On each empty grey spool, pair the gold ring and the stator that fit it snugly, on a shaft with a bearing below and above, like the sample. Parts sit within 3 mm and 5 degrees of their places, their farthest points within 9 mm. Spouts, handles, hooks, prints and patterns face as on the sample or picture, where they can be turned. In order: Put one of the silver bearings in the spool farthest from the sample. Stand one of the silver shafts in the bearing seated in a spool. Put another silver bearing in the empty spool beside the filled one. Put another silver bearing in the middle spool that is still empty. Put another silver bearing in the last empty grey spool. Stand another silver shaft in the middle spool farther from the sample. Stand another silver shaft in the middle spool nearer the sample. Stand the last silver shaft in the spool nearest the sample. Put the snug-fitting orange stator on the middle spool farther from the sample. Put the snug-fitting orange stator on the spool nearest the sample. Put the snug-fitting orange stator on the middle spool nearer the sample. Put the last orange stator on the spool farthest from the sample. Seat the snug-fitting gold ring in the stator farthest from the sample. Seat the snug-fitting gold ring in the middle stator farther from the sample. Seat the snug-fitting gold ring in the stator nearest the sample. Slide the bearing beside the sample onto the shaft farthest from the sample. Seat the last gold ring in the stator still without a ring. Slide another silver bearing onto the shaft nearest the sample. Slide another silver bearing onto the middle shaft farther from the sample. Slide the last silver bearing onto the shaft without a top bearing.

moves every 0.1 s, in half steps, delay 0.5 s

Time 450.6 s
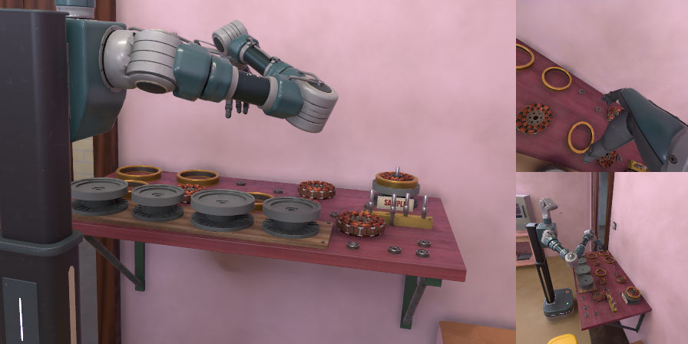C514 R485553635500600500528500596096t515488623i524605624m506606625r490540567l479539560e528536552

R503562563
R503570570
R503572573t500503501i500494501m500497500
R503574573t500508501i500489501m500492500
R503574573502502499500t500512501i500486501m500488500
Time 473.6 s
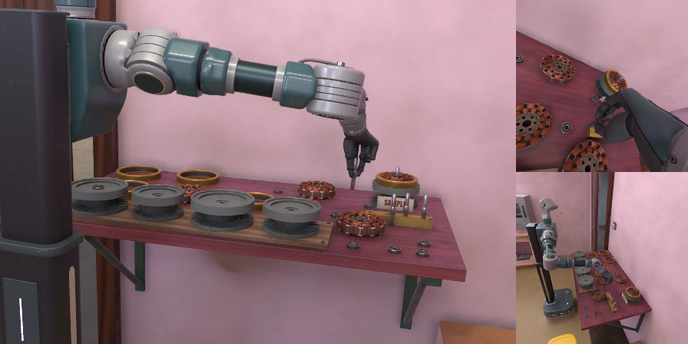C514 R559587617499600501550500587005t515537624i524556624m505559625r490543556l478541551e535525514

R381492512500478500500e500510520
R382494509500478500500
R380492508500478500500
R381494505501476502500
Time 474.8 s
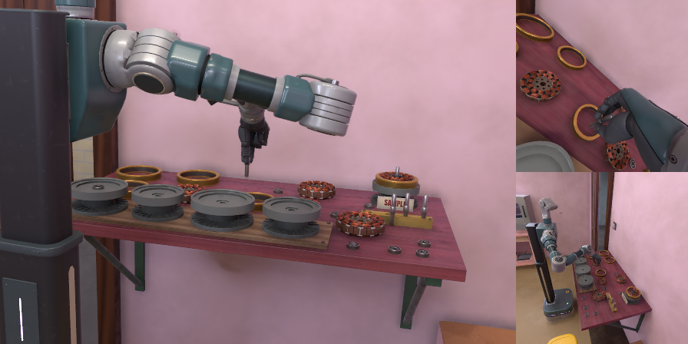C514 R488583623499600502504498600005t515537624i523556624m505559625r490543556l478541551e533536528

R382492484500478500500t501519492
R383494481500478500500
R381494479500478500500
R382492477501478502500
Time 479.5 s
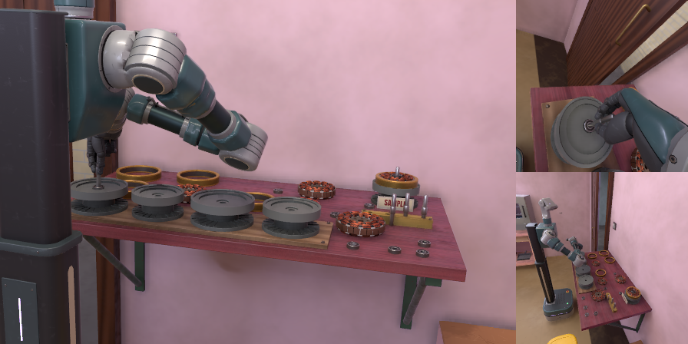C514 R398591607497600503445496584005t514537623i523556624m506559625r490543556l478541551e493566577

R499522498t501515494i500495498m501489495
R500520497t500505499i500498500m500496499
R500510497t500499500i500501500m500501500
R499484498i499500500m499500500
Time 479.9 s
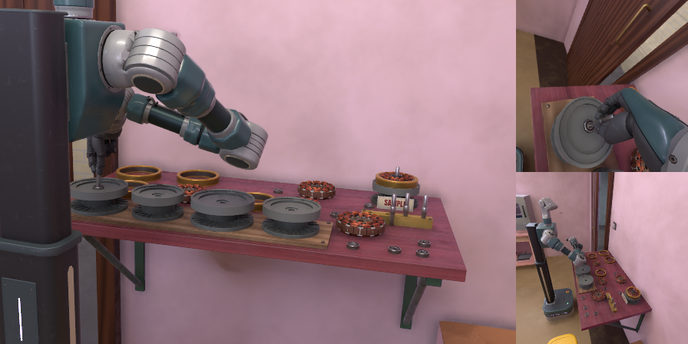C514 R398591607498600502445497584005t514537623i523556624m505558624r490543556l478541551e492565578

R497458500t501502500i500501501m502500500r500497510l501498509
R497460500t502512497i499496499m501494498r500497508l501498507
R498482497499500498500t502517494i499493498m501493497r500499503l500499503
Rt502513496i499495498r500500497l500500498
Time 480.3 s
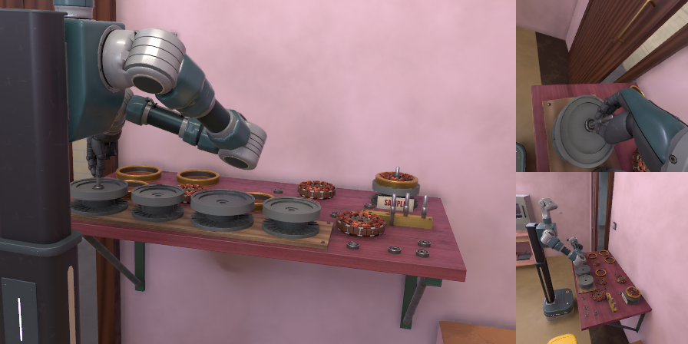C514 R398593607499600501445499584006t514536623i523556624m505559624r490543556l478541551e492565578

Rt500507498i500499500m500495498
R497500500t500508497m500493497r500500497l501501498
R497504500t500509497i500499500l501501498
R496512498t500508497i500499499r500501497l501501498
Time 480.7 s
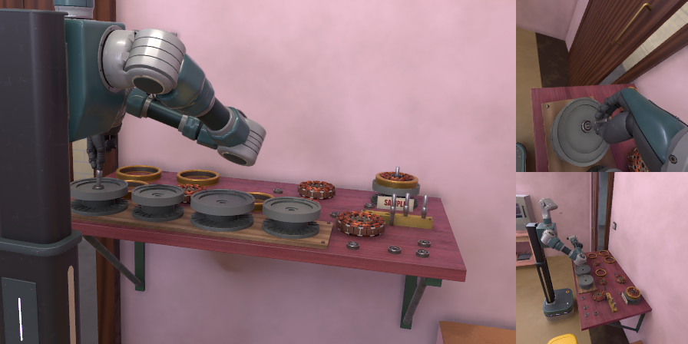C514 R398587607500600500445500584003t515539623i523555624m506559624r490540563l479539558e491563580

R498520497l500500498
R498528497t500509497i500499500l500500498
R499534498t500511496i500498500m500492497r499501499l500501498
R500536497t500515494i499496499m500491497r499501499l500501499
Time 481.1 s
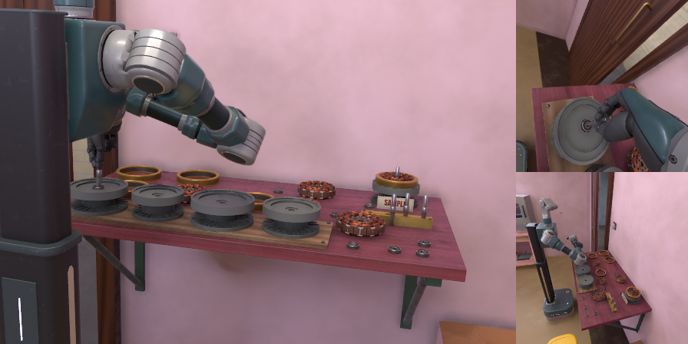C514 R398587607500600500445500584001t516540623i523553624m506559625r490541559l479540554e491563580

R499538496
R500538497t499513495m500492498r500501499
R502536496t499512496m499493498
R502528496
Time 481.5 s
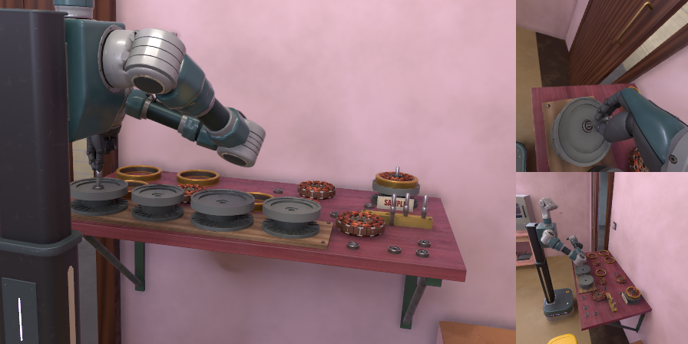C514 R398590607500600500445499584000t516541623i523553624m506558624r490541557l479540552e491565579

R502526496t500512495
Ri500497499
Ri500498499m501495500
Rt500510497m500496500
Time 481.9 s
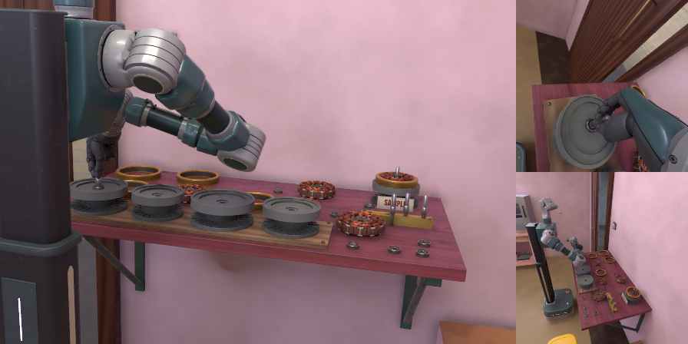C514 R398594607499600501445499583000t517541623i523553624m506558623r490542556l478541551e492567577

R503518498t500503499i499500500m500499500e506498498
R502512496t499500500i499501500m499500500
R502506499t500499500i500502500m500501500
R500494497t500498500i500502500m500502501
R500472497t500498500i500503500m500503501
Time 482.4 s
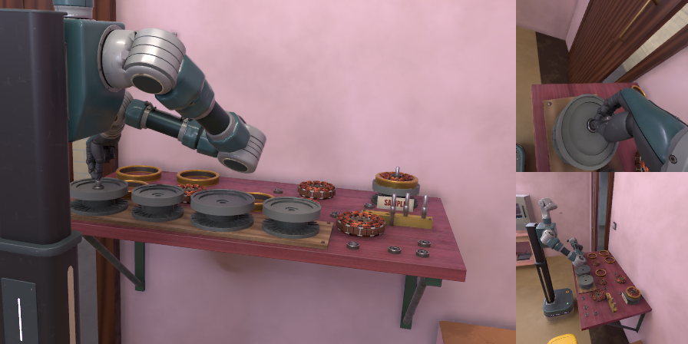C514 R397595607499600501445498583000t517540623i523552623m506557622r490543556l478541551e492567576

R499448498t499493500i500508500m500507501r500499501l500499501
R499438498t499492501i501511501m500510502r500497503l500499504
R498440497500500500500t498493501i501511502m501508502r500498506l500499503
R498456497t499495501i501505502m501503502l501499506
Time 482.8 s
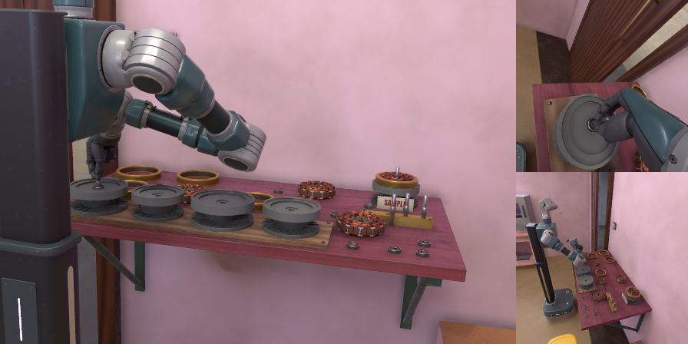C514 R398595607500600500445500583003t517538623i522553623m505558622r490543556l478541551e492566577

R499472498m501498501r500500503
R499488498i500499500r500500502l501499504
Rr500500502l500500502
Rr500500502
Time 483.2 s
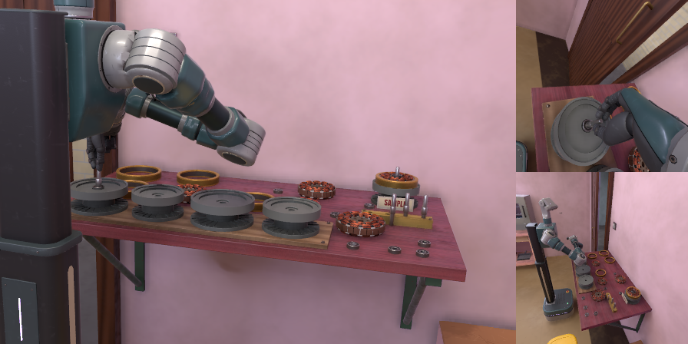C514 R398585607500600500445500584019t516531624i523563624m505567624r490540558l478540553e491562582

R497500500r500500502l500500501
Rr500500502
B496494500
B489484500
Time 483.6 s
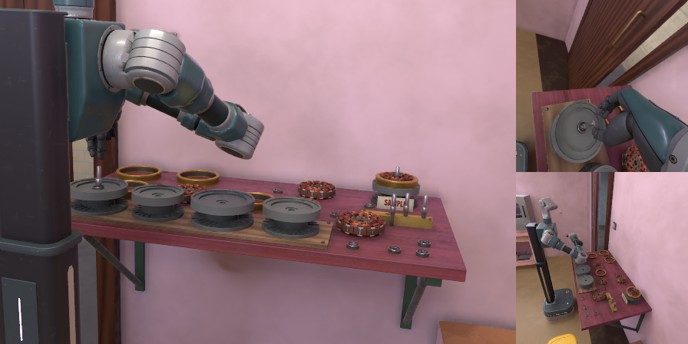C514 R398580607500600500445500584023t515528625i524566626m506566625r490540563l479539559e490560583

B481471500
B474461500
B469453500
B466448500
B465445500
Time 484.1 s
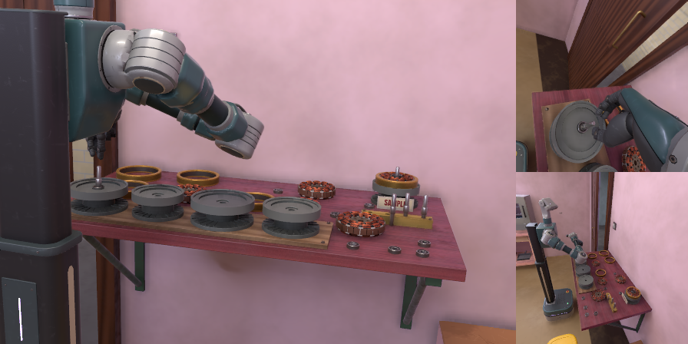C514 R399580607500600499445501584023t515528625i524566625m506566625r490540566l478539560e492560581

B465446500
B467451500
B472458500
B478466500
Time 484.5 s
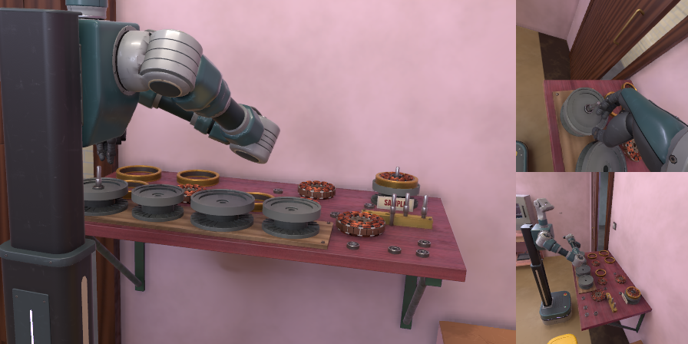C514 R412580591500600500445500584023t515528625i524566625m506566625r490540566l478539560e506560565

B485476501
B492489501
hold
hold
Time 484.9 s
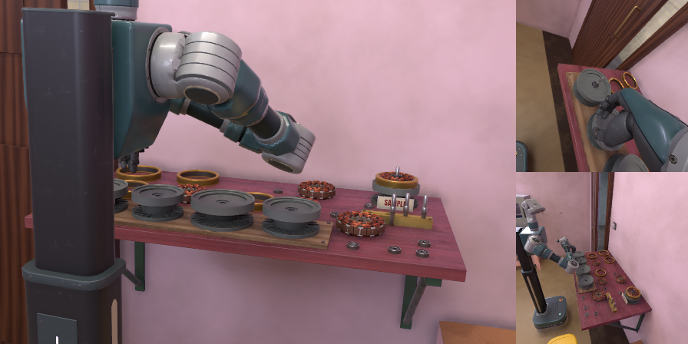C514 R430580572500600500445500584023t515528625i524566625m506566625r490540566l478539560e523560547

hold
hold
hold
hold
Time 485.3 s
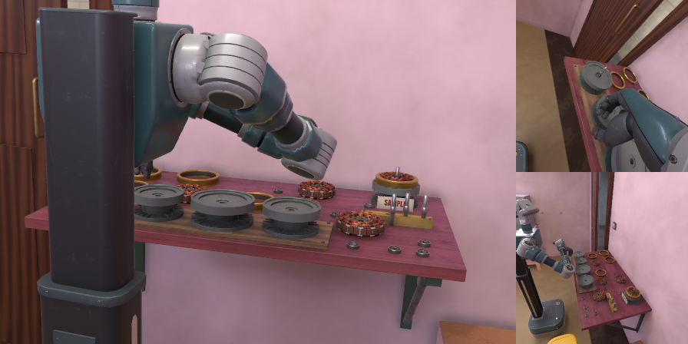C514 R436580564500600500445500584023t515528625i524566625m506566625r490540566l478539560e527560541

hold
hold
R516490505500504500500
R542482513500510500500t500498500i500503500m500503500
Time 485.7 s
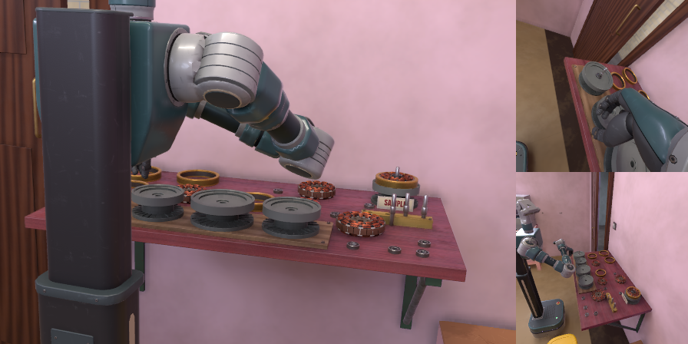C514 R435580565500600500445500583023t515528625i524566625m506566625r490540566l478539560e527560541

R575490523500518500500t500492500i500508500m500508500
R596506528500522500500i500508500m500508500
R609514531500524500500
R611516531502526499500
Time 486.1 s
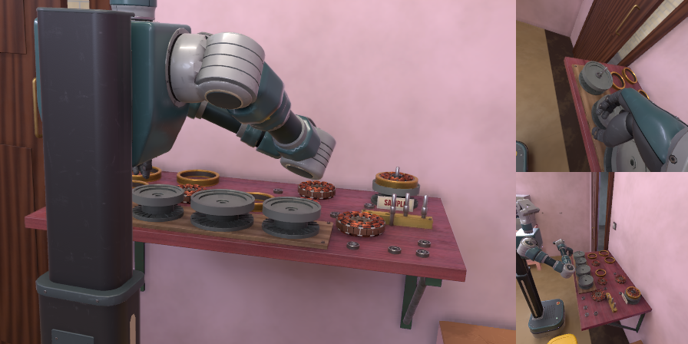C514 R436580565500600500445500584023t515528625i524566625m506566625r490540566l478539560e528560541

R612518528502526499500t500499500
R612520526499526498500e568474421
R614520522499526498500e564466422
R613518520502526499500
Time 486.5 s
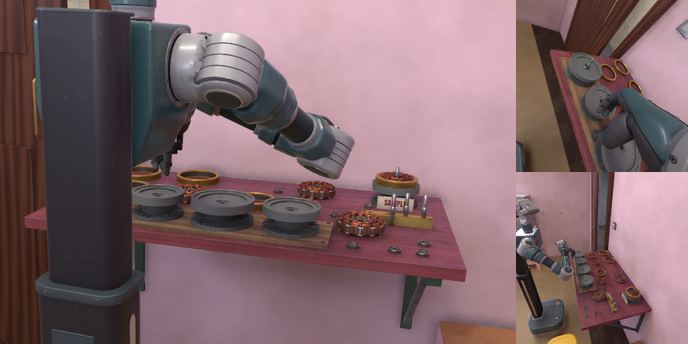C514 R452579570499600500456500590038t515521625i524573625m506573625r490540566l478539560e543557530

R613518517502526499500
R614518514500526500500
R616518510500526500500
R616518508502526499500
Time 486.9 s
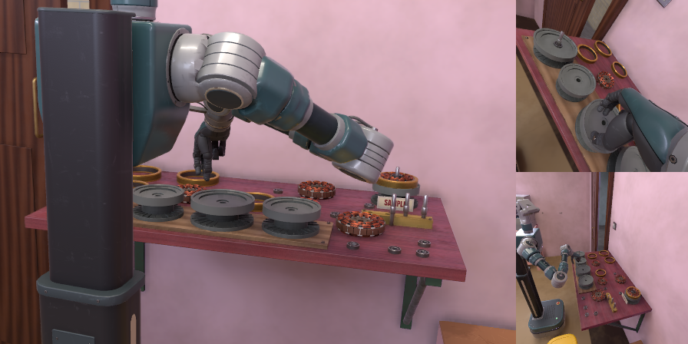C514 R476583576500600499474501596040t515520625i524574625m506574625r490540566l478539560e557552514

R615516506502526499500
R615516503500526500500
R616516500499528498500
R616518498500528497500
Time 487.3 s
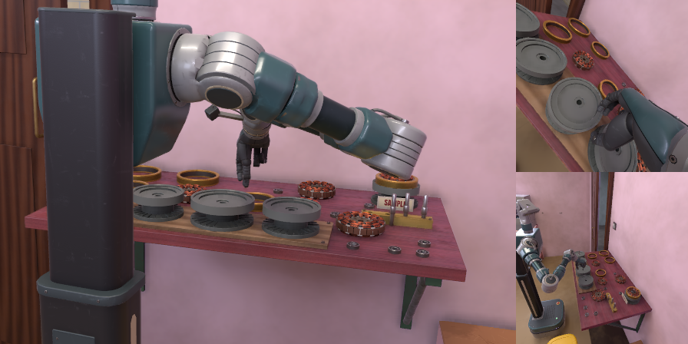C514 R500587580499600499492500600040t515519625i524574625m506574625r490540566l478539560e565547499

R614518494502526499500
R614518492502526499500
R614520489500526500500
R613520487500526500500
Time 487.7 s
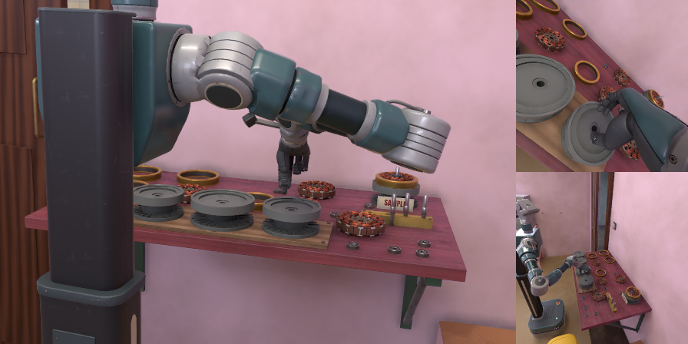C514 R524590581499600500511500599040t515519625i524574625m506574625r490540566l478539560e569540487

R614520484502526499500e505474476
R613522480500526497500
R613522477499526498500
R612522476500526500500
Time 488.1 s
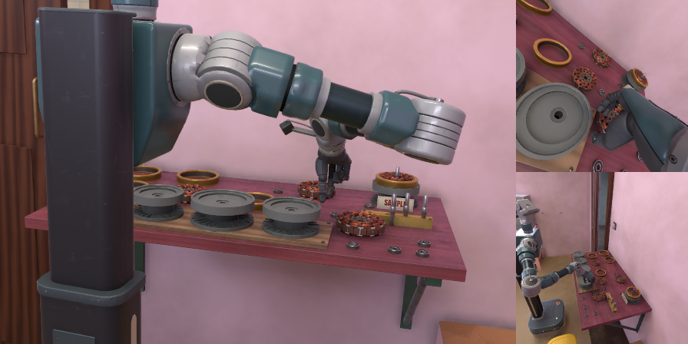C514 R548594580500600500529500596040t515519625i524574625m506574625r490540566l478539560e571535479

R608520474502526499500
R601520474500524497500
R585520476500520497500
R564522482500514500500
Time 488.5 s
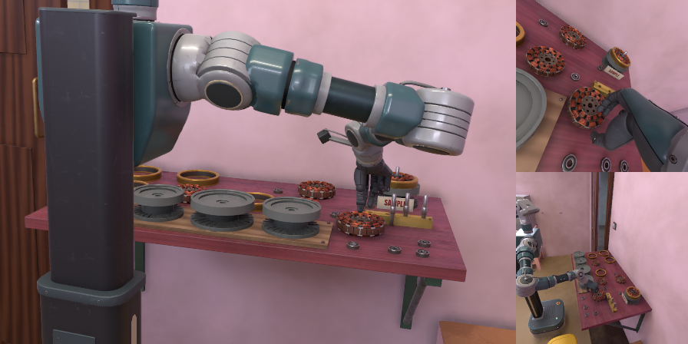C514 R572599577500600500546500589040t515519625i524574625m506574625r490540566l478539560e572531474

R541522484500510500500
R523518490
hold
hold
